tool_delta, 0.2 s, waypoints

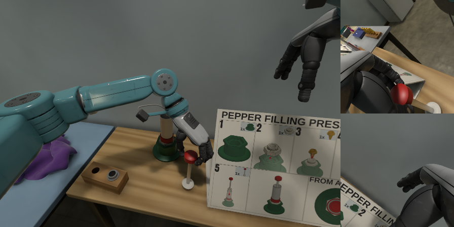R 258 126 304, 0 100 0, 23 0 97, 96, tips 15 -12 123, 21 106 124, 4 106 125. L 59 346 292, 0 100 0, -84 -1 55, 34, tips 15 -21 124, 21 -69 126, 4 -71 125. Base. Camera 498, 0 56 83, 100 0 0

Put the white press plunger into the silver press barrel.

R500500500 L500500498500500500484t501485497i500510497m500505499
